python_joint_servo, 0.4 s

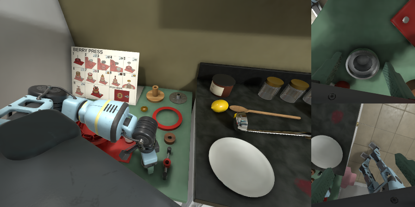R joints 130 57 -75 114 -61 115 -74, 349 -276 1261, 0 0 -100, -64 -76 -1, 110. L joints 72 53 -90 120 -120 78 31, 342 226 824, 0 0 -100, 64 77 0, 75. Torso joints 487. Base. Head 33 43. Camera 123 45 1415, 61 40 -68, 54 -84 0
right.servo_j([2.270, 0.988, -1.317, 1.988, -1.056, 2.008, -1.291])
right.gripper.move(0.110)
left.servo_j([1.265, 0.921, -1.567, 2.100, -2.095, 1.369, 0.543])
left.gripper.move(0.075)
torso.move(0.487)
base.move(0.000, 0.000, 0.000)
head.move(0.575, 0.752)

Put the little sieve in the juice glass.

left.servo_j([1.264, 0.921, -1.568, 2.101, -2.097, 1.368, 0.543])
left.gripper.move(0.050)
